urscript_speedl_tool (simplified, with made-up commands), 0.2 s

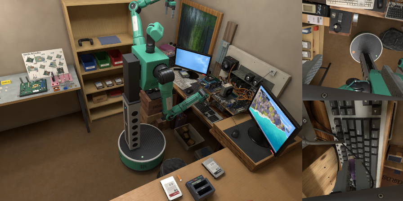R 585 1189 1448, 29 85 45, -74 49 -45, 10. L 194 482 1865, 0 100 0, 43 0 -90, 110. Base. Camera 2068, 3 64 77, 100 -5 0

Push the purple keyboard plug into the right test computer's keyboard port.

right: speedl(in_tool([0.011, -0.054, -0.028, 0.32, -0.54, -0.13]), a=5)
right: rq_move(254)
left: speedl(in_tool([0.000, 0.000, 0.000, 0.00, 0.00, 0.00]), a=5)
left: rq_move(0)
set_base([0.000, 0.000, 0.00])
